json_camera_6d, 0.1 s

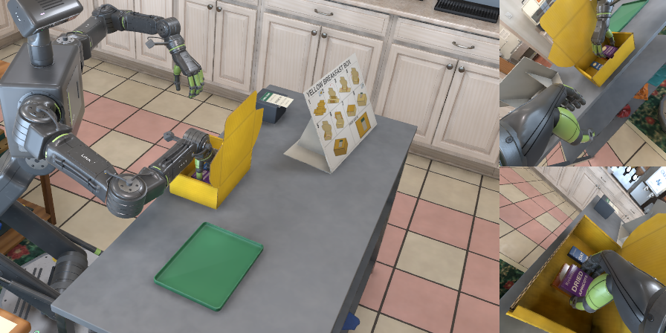R -140 29 1802, -8 81 58, 41 -50 76, 50, tips 15 10 125, 21 76 125, 4 76 125, -12 76 121, -27 74 109. L -228 -266 1986, -9 82 57, -75 -43 49, 52, tips 15 -13 124, 21 -80 126, 4 -80 125, -12 -81 121, -27 -83 110. Base. Camera 1946, 8 -81 -58
{"right": {"position": [-0.140, 0.029, 1.802], "rotation": [-0.910, -0.298, 0.289, 0.407, -0.505, 0.761], "gripper": 0.050, "thumb": [0.015, 0.010, 0.125], "index": [0.021, 0.076, 0.125], "middle": [0.004, 0.076, 0.125], "ring": [-0.012, 0.076, 0.121], "little": [-0.027, 0.074, 0.109]}, "left": {"position": [-0.228, -0.266, 1.986], "rotation": [-0.650, 0.383, -0.657, -0.754, -0.432, 0.494], "gripper": 0.052, "thumb": [0.015, -0.013, 0.124], "index": [0.021, -0.080, 0.126], "middle": [0.004, -0.080, 0.125], "ring": [-0.012, -0.081, 0.121], "little": [-0.027, -0.083, 0.110]}, "base": [0.000, 0.000, 0.000]}

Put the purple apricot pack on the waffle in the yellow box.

{"right": {"position": [-0.140, 0.031, 1.804], "rotation": [-0.909, -0.298, 0.290, 0.408, -0.506, 0.760], "gripper": 0.036, "thumb": [0.016, 0.024, 0.123], "index": [0.021, 0.067, 0.124], "middle": [0.004, 0.072, 0.124], "ring": [-0.012, 0.075, 0.121], "little": [-0.027, 0.074, 0.109]}, "left": {"position": [-0.228, -0.266, 1.986], "rotation": [-0.649, 0.384, -0.656, -0.755, -0.432, 0.494], "gripper": 0.052, "thumb": [0.015, -0.013, 0.124], "index": [0.021, -0.080, 0.126], "middle": [0.004, -0.081, 0.126], "ring": [-0.012, -0.081, 0.122], "little": [-0.027, -0.083, 0.110]}, "base": [0.000, 0.000, 0.000]}
